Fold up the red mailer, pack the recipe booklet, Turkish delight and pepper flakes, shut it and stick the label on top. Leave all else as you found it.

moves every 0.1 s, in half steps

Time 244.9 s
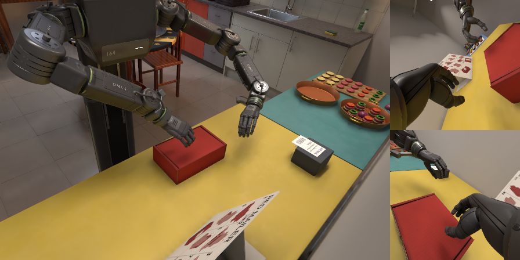C537 R505637421516592535594497467030t513519604i517560605m503563605r490563602l477565592e420556385 L563642438491583445540553574026t512480605i517441605m503441605r489441602l477439592e547590540

R478488435460430493500i500502500 L560486558489430536500
R476490435460430493500 L562488558491430536500
R476492437462430493500 L562490560491430536500
R474494439460430493500 L564490560491430536500
R474496439460430493500 L564492560489430534500
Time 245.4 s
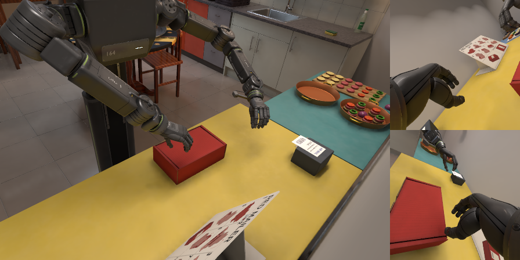C537 R501636407509599514598489516033t513516605i517562605m503562605r490563602l477565592e422544387 L576639449499578437488562577026t512480605i517441605m503441605r489441602l477439592e543590554

R472498443460430493500e500486504 L564494560489432534500
R470498447460430493500e492496498 L568496564491434534500
R473500459468442495500 L558496556493446528500
R479500475478462497500 L539498539
R488500488 L517498520498482508500
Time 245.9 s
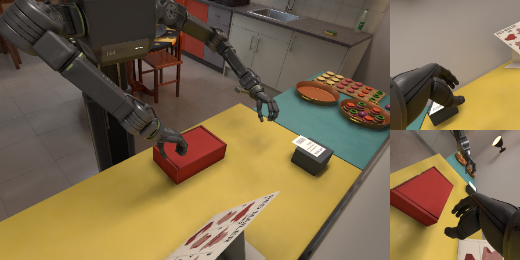C537 R497636398511599495583493555033t513516605i517562605m503562605r490563602l477565592e420542388 L588638459508575435448559562026t512480605i517441605m503441605r489441602l477439592e536595563

R494500496496494500500
hold
R498498500
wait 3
R496498500 L496498500
hold
hold
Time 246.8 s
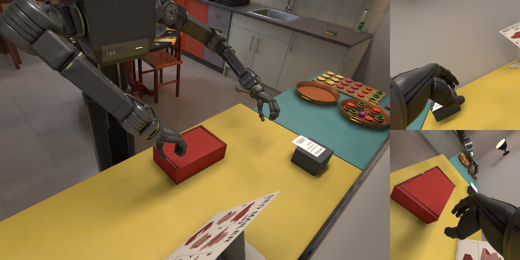C537 R496636397511599493580495559033t513516605i517562605m503562605r490563602l477565592e420541388 L589638461510575435444558559026t512480605i517441605m503441605r489441602l477439592e536596563

B502504499
B506514497
R500498502 B512529495
B518542493
B521549491
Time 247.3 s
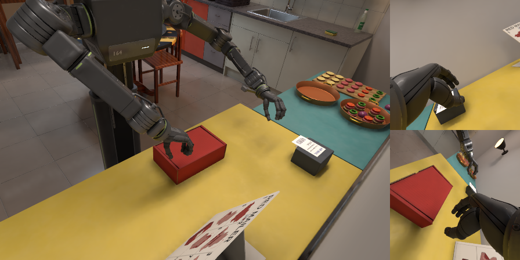C537 R504635399512599493581494558033t513516605i517562605m503562605r490563602l477565592e430541391 L598637461509575435445558560026t512480605i517441605m503441605r489441602l477439592e547596565

B522549491
B519543492
B514531495
B506516497
L486492498500500498500
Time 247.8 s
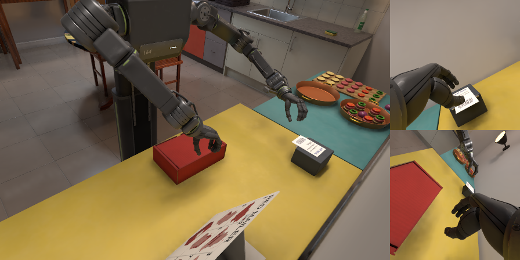C537 R524636404511599492582496556033t513516605i517562605m503562605r490563602l477565592e446541397 L619639464507575435446558561026t512480605i517441605m503441605r489441602l477439592e569596569

L488492500
hold
hold
hold
hold
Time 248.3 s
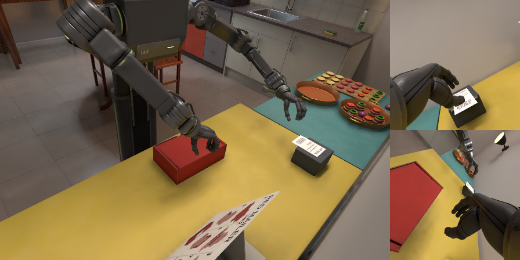C537 R522635404511599492583495556033t513516605i517562605m503562605r490563602l477565592e447541398 L618638464507575434446558561026t512480605i517441605m503441605r489441602l477439592e568596569

hold
hold
hold
hold
hold
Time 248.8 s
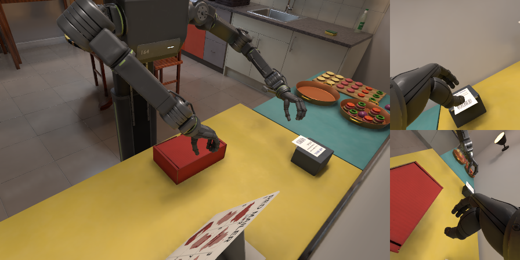C537 R522635404511599492583495556033t513516605i517562605m503562605r490563602l477565592e447541398 L618638464508575434447558561026t512480605i517441605m503441605r489441602l477439592e568596569

L496522504498500498500t500501500i500499500m500499500r500499500l500499500
L492544504494500494500
L492564502488500488500
L498574500481498483500
L506576492475498477500
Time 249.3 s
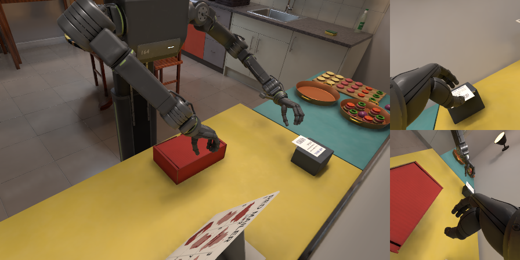C537 R522635404511599492583495556033t513516605i517562605m503562605r490563602l477565592e447541398 L618646464511571431450564558028t512481605i517440605m503441605r489440602l477439592e563605566

L512574484473496475500
L521560469475498477500
L527546459481498483500
L529526457
L527512461
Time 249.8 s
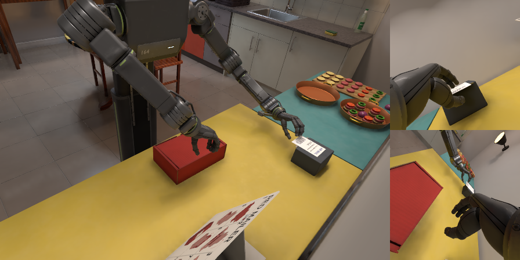C537 R522635404511599492583495556033t513516605i517562605m503562605r490563602l477565592e447541398 L622657459520558421458578547028t512481605i517440605m503440605r489440602l477438592e558618550

L525502467
L523498473
L515498482
hold
hold
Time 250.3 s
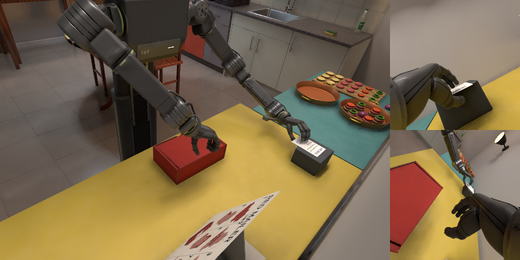C537 R522635404511599492583495556033t513516605i517562605m503562605r490563602l477565592e447541398 L627658453521557421459579546028t512481605i517440605m503440605r489440602l477438592e560618541

L500498500
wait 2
Lt500496500i500503500m500503500r500502500l500503500
L498496500t500494500i500505500m500505500r500505500l500505500
Lm500505500
Lt500495500i500505500m500505500r500505500l500505500
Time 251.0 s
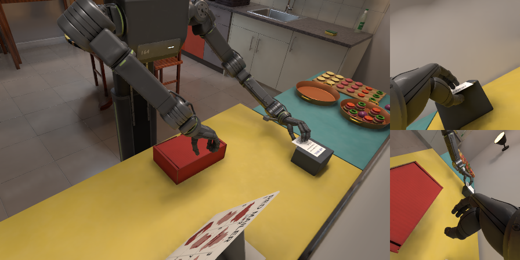C537 R522635404511599492583495556033t513516605i517562605m503562605r490563602l477565592e447541398 L627658453521557421459579546019t512476605i517444605m503445605r489444602l477443592e560617541

Lt500495500i500505500m500505500r500505500l500505500
Lt500495500i500505500m500505500
Lt500495500i500505500m500505500r500505500l500505500
Lt500495500i500505500m500501500r501505500l500505500
Lt500494500i500505500r501500500
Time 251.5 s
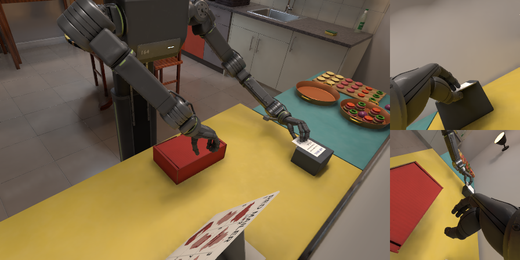C537 R522635404511599492583495556033t513516605i517562605m503562605r490563602l477565592e447541398 L627657453521557421459579546008t512470605i517451606m503449606r489449603l477449592e560617541

Lt500494499i500506500m500500499l500505500
Lt500497499i500504500m500502499r500502499l500505500
Lt501492497i500505498m500504499r500502499
Lt501486495i499508496m500505499l500501500
Lt502481492i499510495m500505498r500502499l500502499
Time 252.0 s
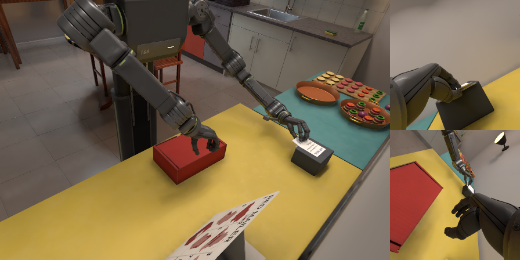C537 R522635404511599492583495556033t513516605i517562605m503562605r490563602l477565592e447541398 L627657453521557421459579546001t513465604i518454606m503450605r490449602l477454592e560617541

Lt501485494i499511495m501506498
L498502500i500512495m501507497l501503499
L498500500
Lt501488495
L496500500
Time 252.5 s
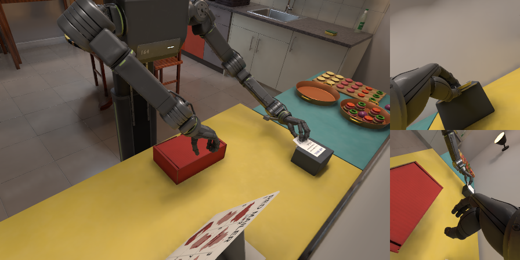C537 R522635404511599492583495556033t513516605i517562605m503562605r490563602l477565592e447541398 L628657453521557421459579546000t513463603i519454605m504451605r489450601l477454592e560617541

hold
L496498502
hold
L496498502
hold
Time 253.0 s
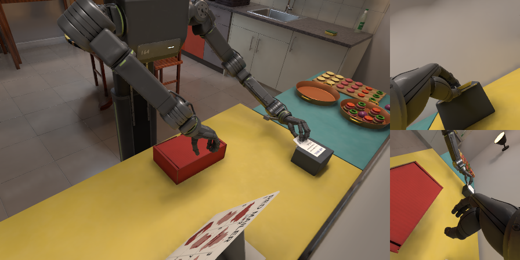C537 R522635404511599492583495556033t513516605i517562605m503562605r490563602l477565592e447541398 L628657453521557421459579546000t513464604i519455605m504452605r490451601l478454592e560617542

hold
L496488500
L498476500
L498466498
L498462498t501490496i498509496m500503499l499500500
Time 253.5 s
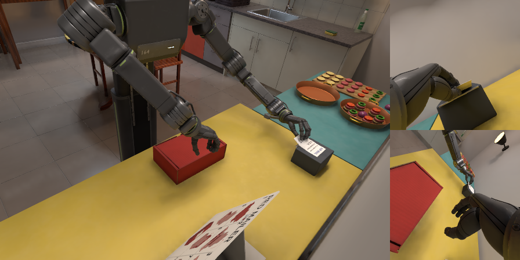C537 R522635404511599492583495556033t513516605i517562605m503562605r490563602l477565592e446541398 L628654453521557421459579546000t513464604i519455605m504453605r490451601l478456591e561617543

L502454494t500492497m500502499
L508448490t500493498i499508497
L512444486t501493498
L514440484
L512428486
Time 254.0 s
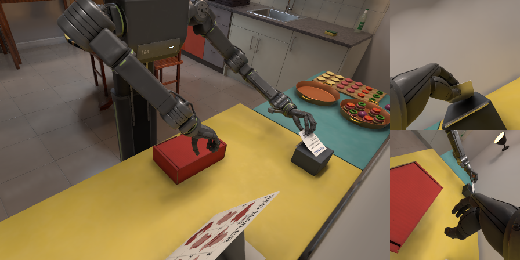C537 R522635404511599492583495556033t513516605i517562605m503562605r490563602l477565592e447541398 L629645450521557421459579546000t513464604i518456605m504453605r490451601l477455591e564614546

L508416488
L506404492
L504406494
L502430496
L500460498498500500500
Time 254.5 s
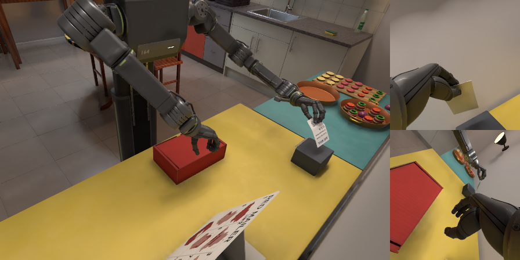C537 R522635404511599492583495556033t513516605i517562605m503562605r490563602l477565592e447541398 L631628449521557421459579546000t513464604i519456605m504453605r490451601l477455591e568607551

hold
L498492500
hold
hold
hold
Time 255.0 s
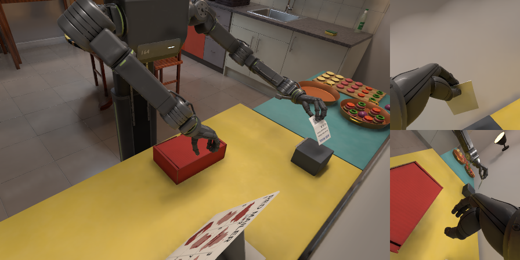C537 R522635404511599492583495556033t513516605i517562605m503562605r490563602l477565592e447541398 L632626448521557420459579545000t513464604i519456605m504453605r490451601l477455591e569606551

B495494500
B486483501
B477470502
B470461502
B465455502
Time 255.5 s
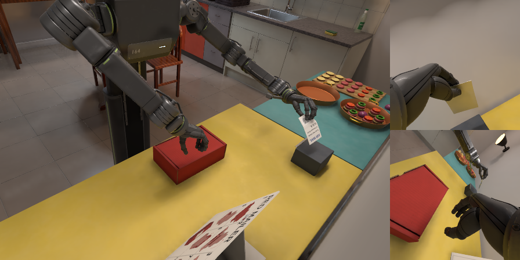C537 R510635404511599492582495557033t513516605i517562605m503562605r490563602l477565592e432541397 L619627449521557420459579545000t513464604i519456605m504453605r490451601l477455591e555606552

Lt502493497m500503498 B463454503
B465456503
B470463502
B478472501
B488484501
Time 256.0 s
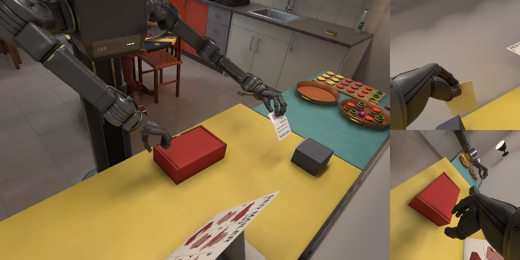C537 R482635404512599493582495557033t513516605i517562605m503562605r490563602l477565592e408541397 L591626450522557421459579545000t513464604i519456605m504453604r490451601l477455591e528606551

hold
hold
hold
hold
hold
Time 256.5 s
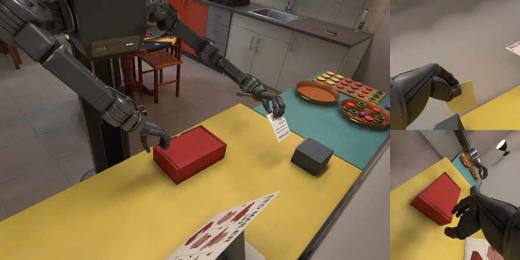C537 R483636404511599493582495557033t513516605i517562605m503562605r490563602l477565592e406541397 L591627450522557421458579545000t513464604i519456605m504453604r490451601l477455591e526606552

hold
hold
hold
hold
Li498508496
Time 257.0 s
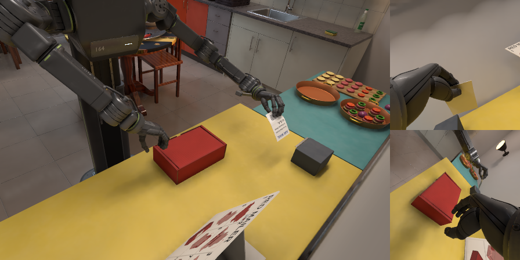C537 R482635404511599493582495557033t513516605i517562605m503562605r490563602l477565592e406541397 L590627450522557421458579545000t513464604i519456605m504453604r490451601l477455591e526606552

hold
hold
hold
L450496492
L403492485498500500500
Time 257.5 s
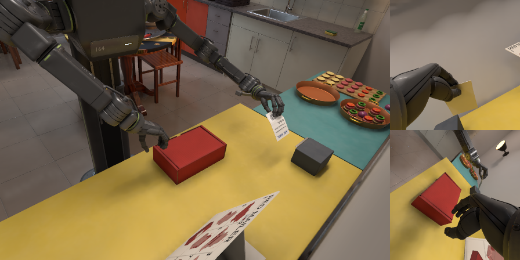C537 R482635404511599493582495557033t513516605i517562605m503562605r490563602l477565592e406541396 L590626450522557421458579545000t513464604i517456605m504453604r490451601l477455591e526607552

L363492480494498502500
L347492481492496502500t503491497i500509496
L343494481492496502500t503489496i500510496m500503499
L343498481490496504500t503488495i500511495
L345502479490496504500m500504498
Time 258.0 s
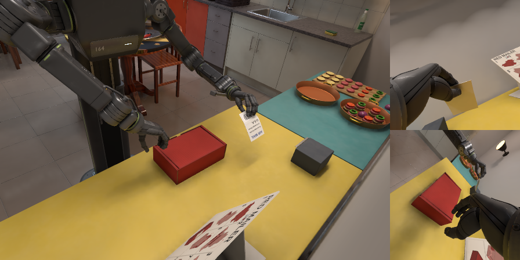C537 R482635404511599493582495557033t513516605i517562605m503562605r490563602l477565592e406541397 L561626445523554419456580541000t513464604i517456605m504453604r490451601l477455591e508622557

L345504479490496504500m500504498
L345506477490496504500
L347508477490496504500
L347512475490496502500
L349518473490496502500t502490496
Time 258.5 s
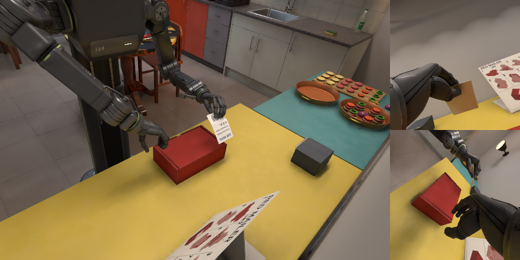C537 R482635404511599493582495557033t513516605i517562605m503562605r490563602l477565592e406541397 L534627441523550417453581535000t513464603i518456605m503453604r490451601l477455591e478635552

L353528466492498502500t502492497i499509496m500503499
L363534464494498502500t502493498
L401528471496500502500
hold
Lt502491497
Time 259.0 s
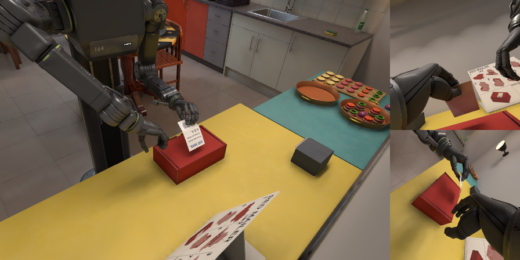C537 R481635403511599493582495557033t513516605i517562605m503562605r490563602l477565592e406541397 L507632434525546415451582530000t513464604i518456605m503453604r490451601l477455591e452636545

L494502500t502492497
hold
hold
hold
hold
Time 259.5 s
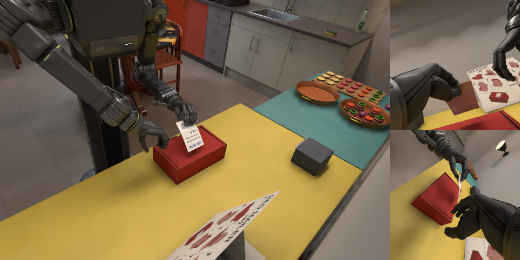C537 R481635404511599493582495557033t513516605i517562605m503562605r490563602l477565592e406541397 L507633434524546415451582531000t513464604i518456605m503453604r490451601l477455591e451636545

L502500504
hold
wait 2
L500500502
hold
hold
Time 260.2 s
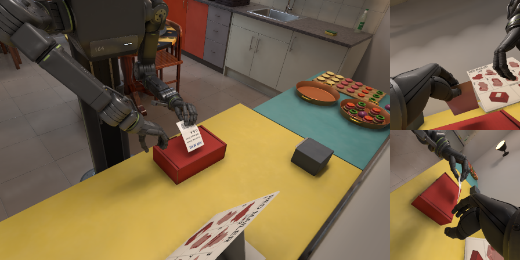C537 R481635403511599493582495557033t513516605i517562605m503562605r490563602l477565592e406541397 L507633434524546415451582531000t513464604i518456605m503453604r490451601l477455591e452636545

R525500519 L500518500502502498500
R547500535 L500534498504502496500
R569502548 L500542498504504494500
R576504554 L500540500
R580508556498500498500 L494538508
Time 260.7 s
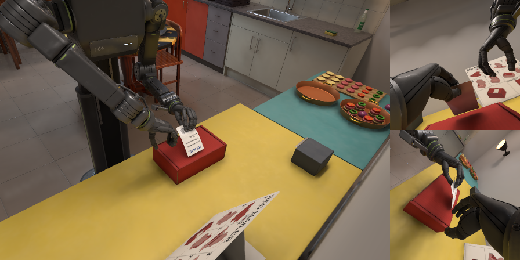C537 R489636408511599493582495557033t513516605i517562605m503562605r490563602l477565592e414542399 L507638434524547415453582533000t513464604i518456605m503453604r490451601l477455591e453636545

R578510556 L488538514498500498500
R576514556 L483542519496500496500e486496508
R576520554 L481544521492500492500e490496510
R574528552 L483548521490500490500e498498508
R571538548 L487550520490500490500e506500506
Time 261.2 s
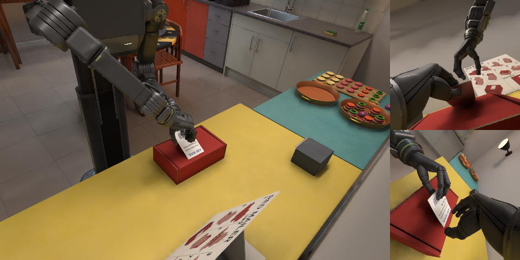C537 R505639419511599492582495557033t513516605i517562605m503562605r490563602l477565592e429546406 L504647437525544414456585530000t513464604i518456605m503453604r490451601l477455591e451635547

R559552540 L489552518490500490500e512502504
R545564533 L488548514490500490500e514504498
R527564521 L492536510
R512556512498500498500
R502546506 L496506502498500498500
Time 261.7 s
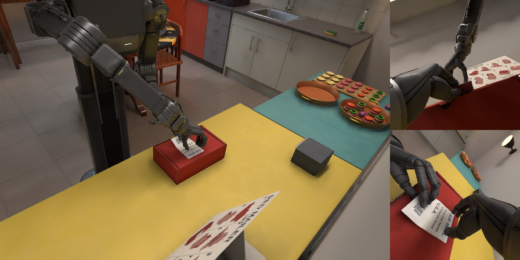C537 R515651425512599492582495557033t513516605i517562605m503562605r490563602l477565592e438557412 L503655439527537411461589525000t513464604i518456605m503453605r490451601l477455592e452636547

R498538502 Lt501492497
R498526502 Lt501490496i499510495m501504497l501501500
Lt501489495i499511495m501505497
Lt502488495
Lm500505498
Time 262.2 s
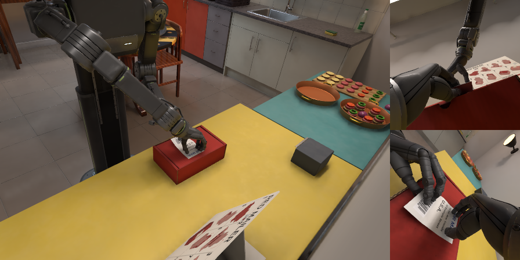C537 R515655425512599491582496557033t512516604i517562605m503562605r490563602l477565592e438561412 L503655439528536411461589525000t513463604i519456605m504453604r490451601l477455592e453636546

Li497512495
hold
hold
L500498502t501494498i501507497m500503499
L500496502t501500500i503501500m500499500
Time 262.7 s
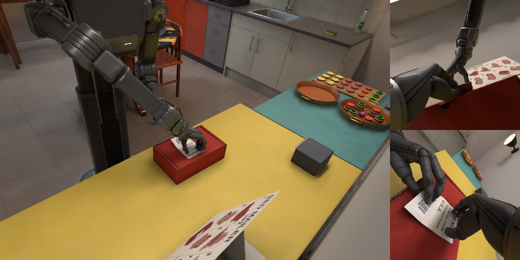C537 R515655425512599491582496557033t512516604i517562605m503562605r490563602l477565592e439561412 L502655439527537411461589525000t512464604i515456605m504453604r490451601l477455592e453636547

Rt502500501 L500490502t501501500i502499500r500499500l500499500
L500486500t501501500i501498500m500498500r500498500l500498500
L500484500t501502500i501497500m500497500r500497500l500497500
L498484502t501502500i501497500m500496500r500496500l500496500
L498486502t501509500i500492500m500493500r500493501l500493500
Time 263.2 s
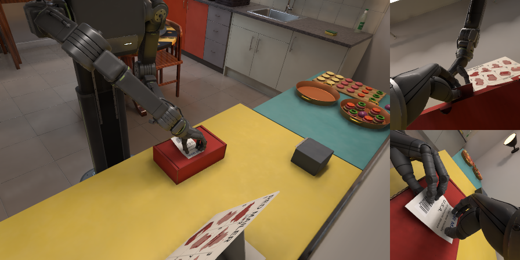C537 R515654425512599491582496557033t512516605i517562605m503562605r490563602l477565592e439561412 L503653439527537411461589525003t512467604i519453605m504450604r490448601l477453592e452636547

L496490504t501510499m500495500r500495501
L494492508t502510499i499494500m500498500r500498501l500493500
L488494512t503507499m500500501r500501500
L485496518r500502500
L483498521
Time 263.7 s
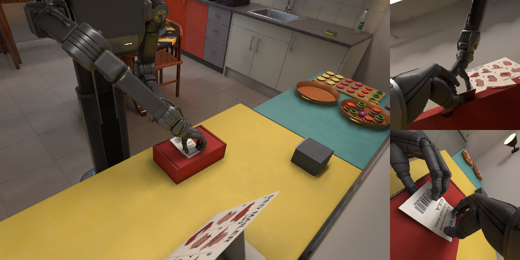C537 R515654425511599491582496557033t514517605i517562605m503562605r490563602l477565592e439560412 L502652439528536411461589524021t512480604i518446605m504446605r490444602l477444592e451635548

L483500523t502499500
Rt497498500 L481500525
Rt496497500 L479500527t501499501
Rt495496500 L477498529
Rt493496500 L481496527
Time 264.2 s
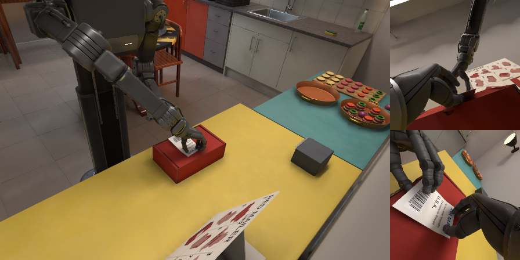C537 R515655425511599491582496557031t518518604i517562605m503562605r490563602l477565592e439560412 L499652443528536411462589524020t512478605i518446605m504446605r490445602l477444592e449634551

Rt491496500 Lt502499500
Rt492495501 L494498508t500498500
Rt493495501 Lt499498500
Rt494495501
Rt494495501
